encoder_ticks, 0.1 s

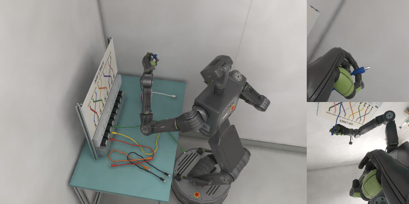R joints -49 21 19 131 -14 75 -102, 200 -234 317, 16 10 98, 31 94 -15, 17, tips 17 24 107, 17 69 108, 6 44 74, -10 40 66, -21 39 59. L joints 52 23 -22 113 63 -50 70, 502 4 480, 2 -99 -14, -95 2 -32, 1, tips 18 -35 106, 18 -57 107, 7 -45 63, -10 -43 55, -22 -42 50. Torso joints 454. Base. Camera -436 1106 1746, 42 -48 -77, -76 -64 -2
1494,2282,2267,3537,1885,2899,884,17,17,24,107,17,69,108,6,44,74,-10,40,66,-21,39,59,2643,2305,1799,3337,2759,1479,2850,1,18,-35,106,18,-57,107,7,-45,63,-10,-43,55,-22,-42,50,454,0,0,2048

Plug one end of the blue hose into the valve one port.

1494,2282,2267,3537,1885,2899,884,18,17,24,107,17,70,108,6,44,74,-10,40,66,-21,39,59,2667,2304,1841,3327,2799,1496,2855,0,21,-58,90,24,-34,90,7,-44,63,-10,-44,55,-21,-41,51,454,0,0,2048
